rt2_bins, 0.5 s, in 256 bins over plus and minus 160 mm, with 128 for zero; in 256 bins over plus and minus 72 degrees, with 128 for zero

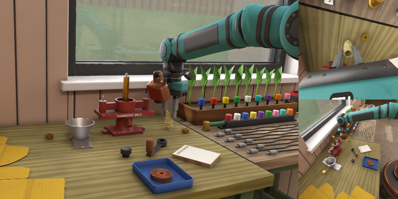R 846 85 60, 0 0 -100, -84 -54 0, 28. Camera -184 552 372, 91 -34 -23, -34 -94 7

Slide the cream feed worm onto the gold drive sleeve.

0 129 136 173 128 128 129 211
